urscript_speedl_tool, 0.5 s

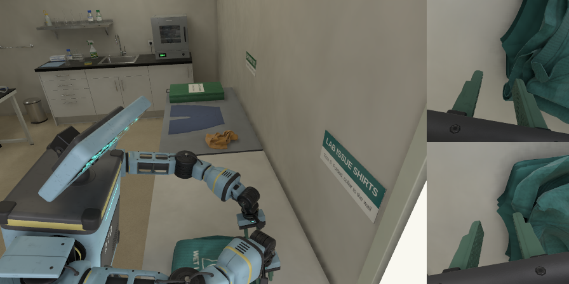R 156 940 614, 10 99 7, -99 11 -13, 40. L 141 941 809, 11 99 -6, -99 10 -13, 39. Base. Camera 1042, -2 50 87, 100 3 0

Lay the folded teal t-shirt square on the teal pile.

speedl(in_tool([0.000, -0.013, -0.056, 0.00, 0.00, 0.00]), a=5) # right
rq_move(138) # right
speedl(in_tool([0.004, -0.013, -0.056, -0.01, 0.01, 0.00]), a=5) # left
rq_move(138) # left
set_base([0.000, 0.000, 0.000])
